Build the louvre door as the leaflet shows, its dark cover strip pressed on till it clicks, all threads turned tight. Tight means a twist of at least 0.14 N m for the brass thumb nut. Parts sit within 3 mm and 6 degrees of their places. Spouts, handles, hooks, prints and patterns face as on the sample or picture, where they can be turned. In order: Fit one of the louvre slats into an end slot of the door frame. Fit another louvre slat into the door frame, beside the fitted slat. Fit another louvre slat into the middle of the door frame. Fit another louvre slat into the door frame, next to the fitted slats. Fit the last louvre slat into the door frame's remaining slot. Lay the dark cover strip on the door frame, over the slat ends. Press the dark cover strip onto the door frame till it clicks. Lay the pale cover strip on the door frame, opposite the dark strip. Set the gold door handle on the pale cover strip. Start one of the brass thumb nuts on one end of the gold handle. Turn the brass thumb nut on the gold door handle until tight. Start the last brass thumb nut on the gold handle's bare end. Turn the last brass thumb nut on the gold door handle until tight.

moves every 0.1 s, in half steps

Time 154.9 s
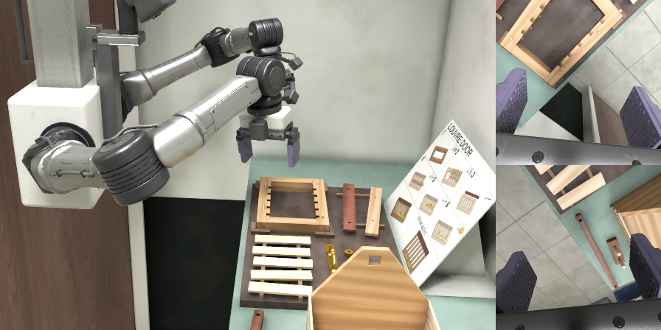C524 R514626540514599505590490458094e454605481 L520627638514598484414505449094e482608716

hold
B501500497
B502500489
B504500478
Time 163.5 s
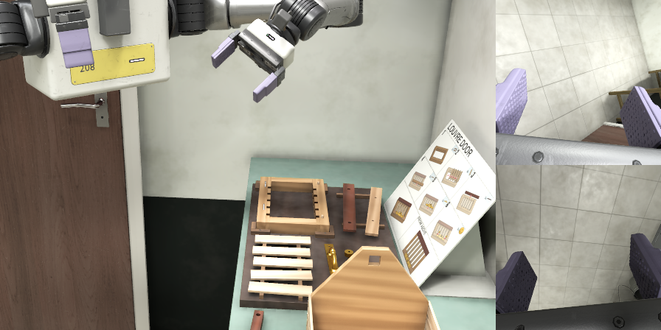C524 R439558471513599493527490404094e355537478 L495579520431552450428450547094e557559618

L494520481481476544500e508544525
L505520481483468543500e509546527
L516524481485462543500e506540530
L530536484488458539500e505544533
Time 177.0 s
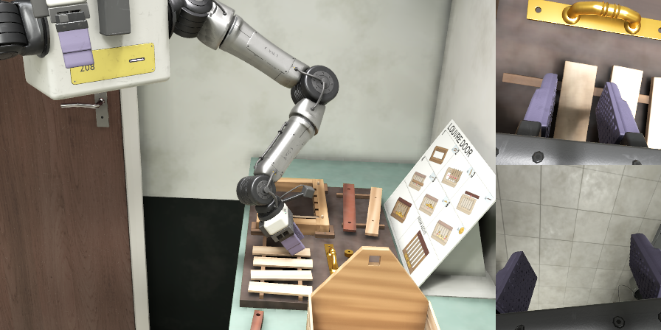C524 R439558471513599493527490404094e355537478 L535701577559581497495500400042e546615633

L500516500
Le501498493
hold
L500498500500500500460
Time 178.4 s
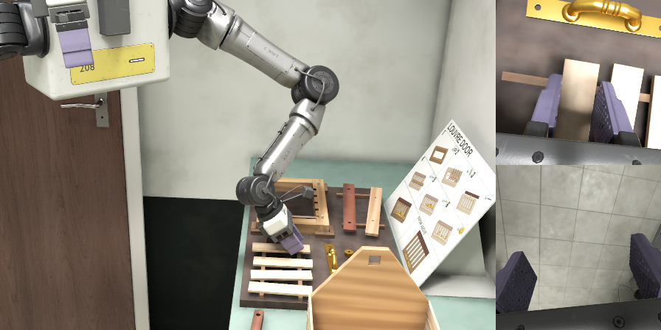C524 R439558471513599493527490404094e355537478 L535699577559581497495500400034e547614633

L506430519489500500500
L512446540477500503500
L516470561468500502500
L518488572462500502500
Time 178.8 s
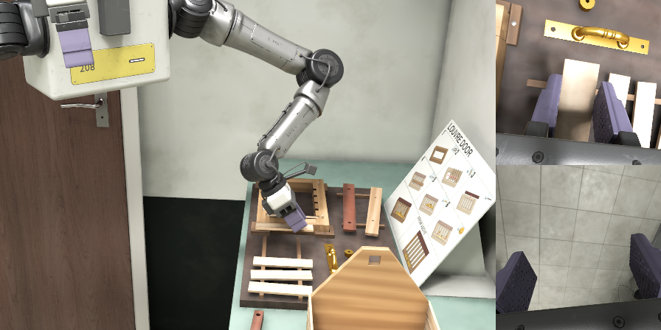C524 R439558471513599493527490404094e355537478 L537688585558580485495485401034e550606647

L516496573460502503500
L518500572460502503500
L518500572462500502500
L518498572462500502500
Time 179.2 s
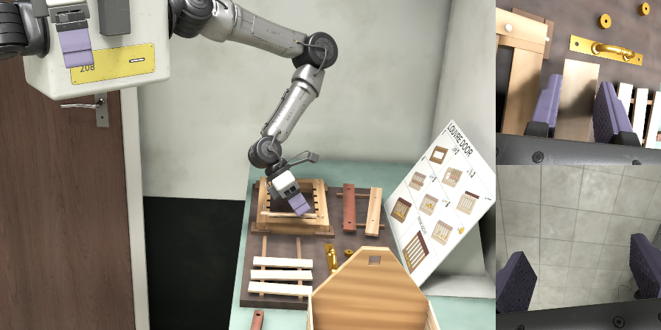C524 R439558471513599493527490404094e355537478 L541687600557574463495458409034e548598668

L518498571460500501500
L518498572460502501500
L515500569462502502500
L511514554475500502500
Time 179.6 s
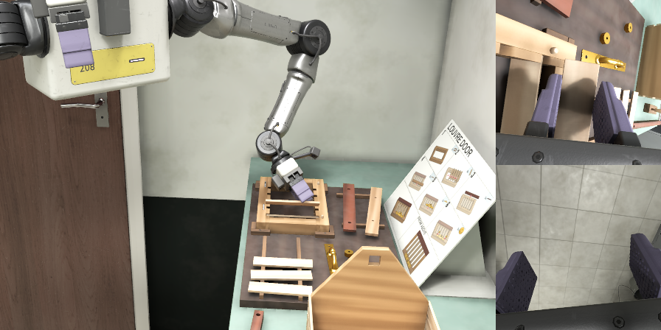C524 R439558471513599493527490404094e355537478 L545687616555561443495434425034e544592681

L505528535486500502500
L503532523
L502526521
L502514514e501506493
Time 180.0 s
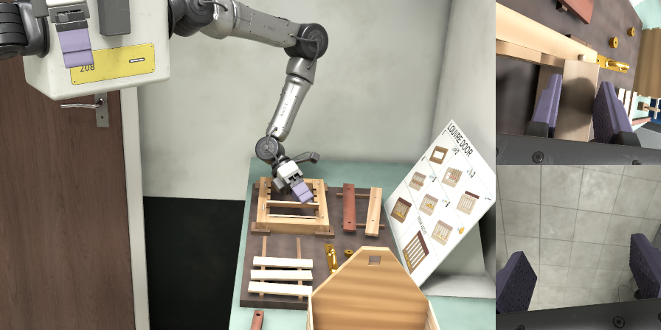C524 R439558471513599493527490404094e355537478 L545693622555557439496429429034e543594681

hold
L502500499
hold
L501502502
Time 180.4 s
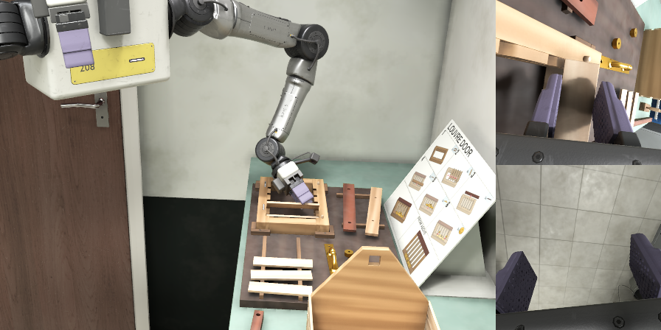C524 R439558471513599493527490404094e355537478 L545693623555557439496429429034e544594680

L500506506
L501514513
L502520521
L501524523
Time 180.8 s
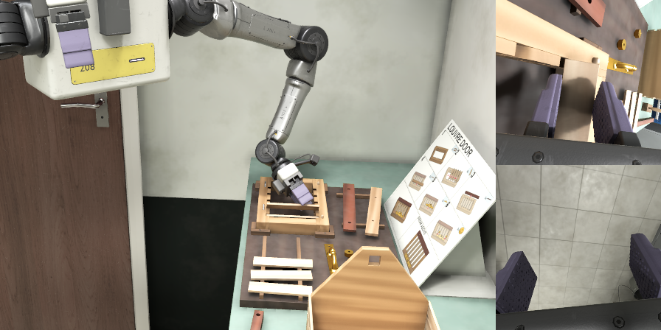C524 R439558471513599493527490404094e355537478 L546696625555557439496429429034e543596680

L503522523
L502520521500500500510
L501512513500500500504
hold
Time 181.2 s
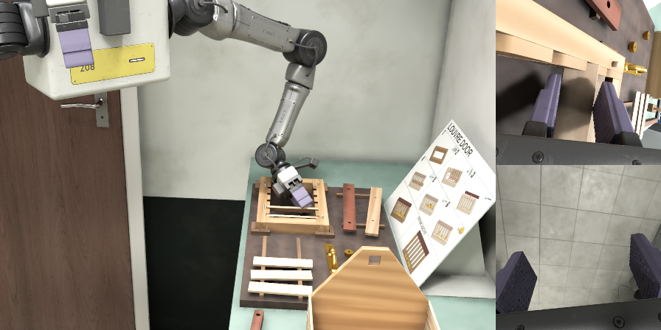C524 R439558471513599493527490404094e355537478 L546700629555557439496429429040e543598680

hold
hold
hold
hold
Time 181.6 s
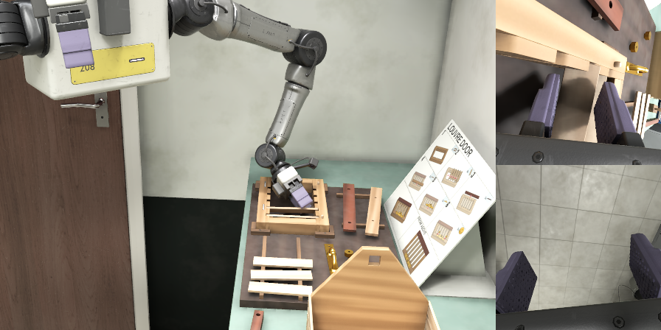C524 R439558471513599493527490404094e355537478 L546700630555558440496430429038e542598680

hold
L500500500506500500500
L501502502516500498500
L500504506527500498500
L502502510533500497500
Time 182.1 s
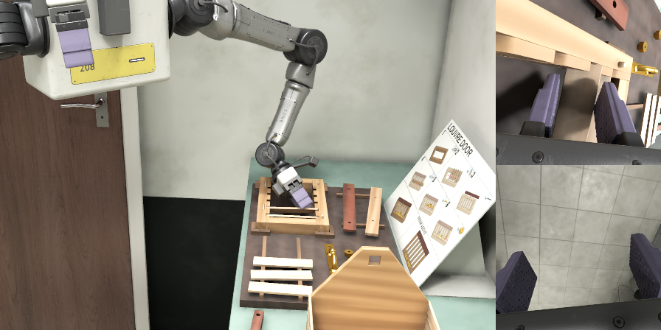C524 R439558471513599493527490404094e355537478 L546700630556563446495438422038e543597680

L501486508536500498500
L500466504534498499500
L497450493532500498500
L496448474529500497504
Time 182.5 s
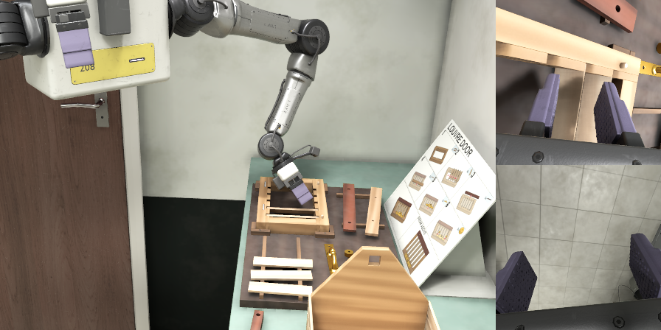C524 R439558471513599493527490404094e355537478 L546694631557574464495459409038e544590682

L491460441525500498500
L486478411522500500500
L483488393517502500500e522540431
L482490391517502500500e522544416
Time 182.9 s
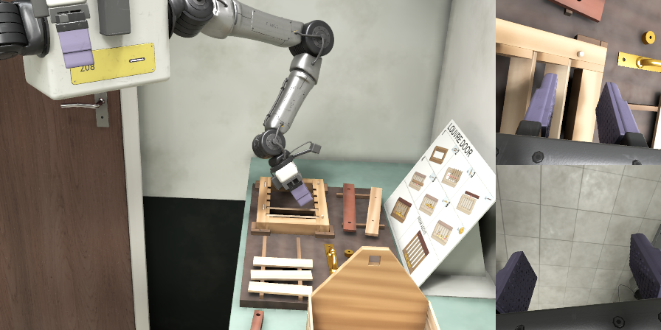C524 R439558471513599493527490404094e355537478 L543688614557578476494474404042e547593674

L482490391517500500500
L482490391517500500500
L482492391515500500500
L482490391515500500500
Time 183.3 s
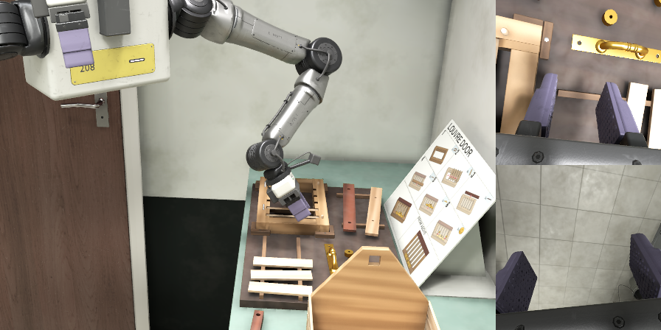C524 R439558471513599493527490404094e355537478 L540686591557581485494486401042e550603654

L483490393516500498500
L484492395516500498500
L485506409513500499500
L490522431509500501500e484522422
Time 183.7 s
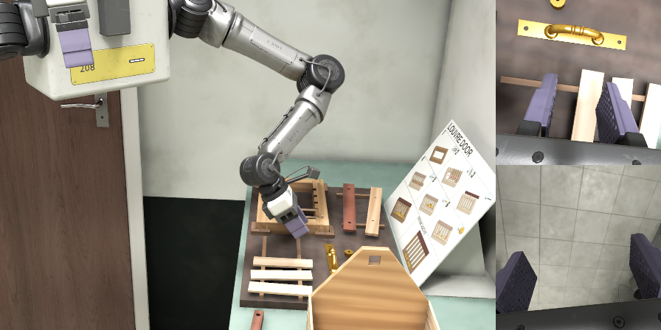C524 R439558470513599493527490404094e355537478 L536685569558582494494498400042e549609633

L493532462506500500500
L498530486
L498522501
hold
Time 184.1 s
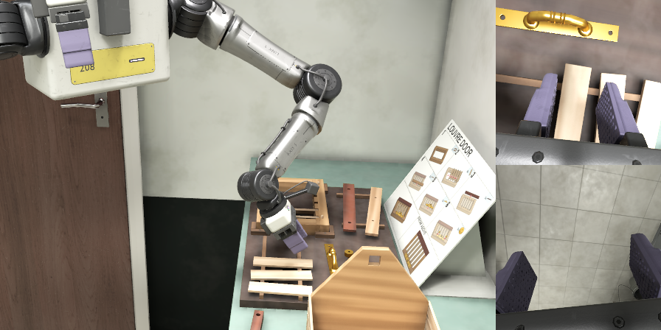C524 R439558471513599493527490404094e355537478 L536691564558582497494501400042e547613626

L500500500
hold
hold
hold
L500514500
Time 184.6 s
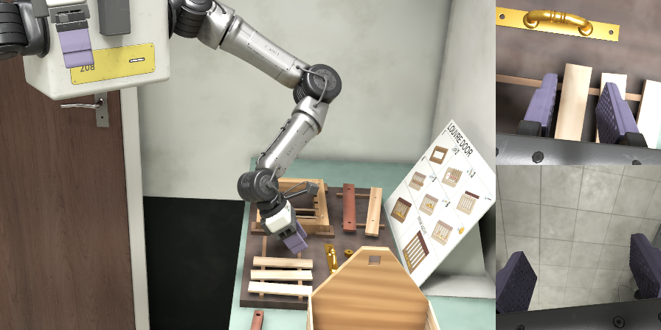C524 R439558471513599493527490404094e355537478 L536691564558582497494500400042e547613626

L500530500
L498540501501502502500
L498542501
L500536500
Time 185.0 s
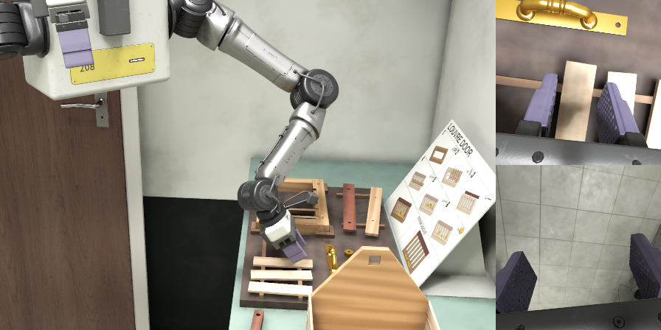C524 R439558471513599493527490404094e355537478 L536699564557582497493501400042e545616625

L499528498
L500516500
hold
hold
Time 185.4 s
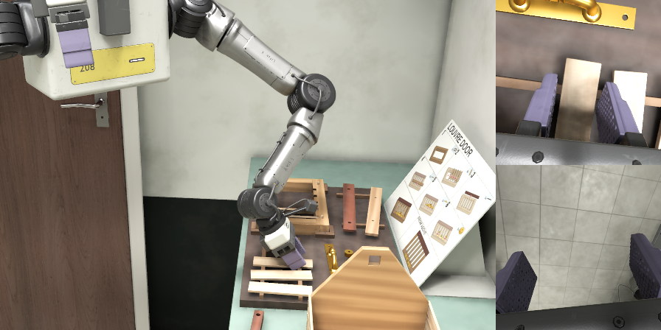C524 R439558471513599493527490404094e355537478 L535703565557582497493501400042e543618624

L500498500498500501460
hold
L500500500
hold
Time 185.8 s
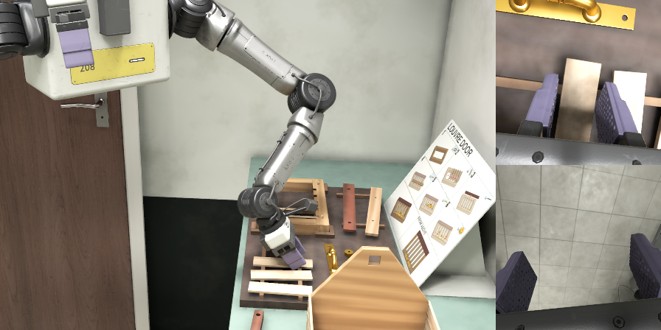C524 R439558471513599493527490404094e355537478 L536703565557582496493500400035e543618624

hold
hold
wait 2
L500484500
L500466500
